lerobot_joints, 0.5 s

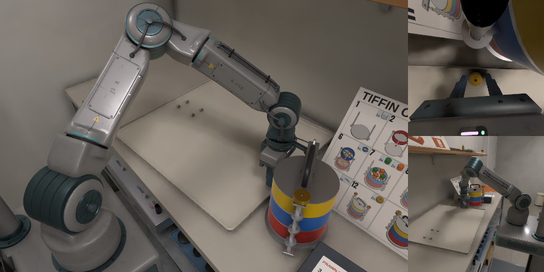R joints -28 53 -60 106 56 57 20, 545 -123 20, 0 0 -100, -98 -22 0, 44. Torso joints 514. Base. Camera 55 -482 668, 45 62 -64, 79 -62 -5
{"j1.pos": -27.7, "j2.pos": 53.5, "j3.pos": -60.3, "j4.pos": 105.5, "j5.pos": 55.9, "j6.pos": 57.1, "j7.pos": 20.1, "grip.pos": 40, "t1.pos": 514.2, "forward.pos": 0.0, "left.pos": 0.0, "turn_left.pos": 0.0}

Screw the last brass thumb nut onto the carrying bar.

{"j1.pos": -27.7, "j2.pos": 53.5, "j3.pos": -60.3, "j4.pos": 105.5, "j5.pos": 55.9, "j6.pos": 57.1, "j7.pos": 20.1, "grip.pos": 27, "t1.pos": 514.2, "forward.pos": 0.0, "left.pos": 0.0, "turn_left.pos": 0.0}
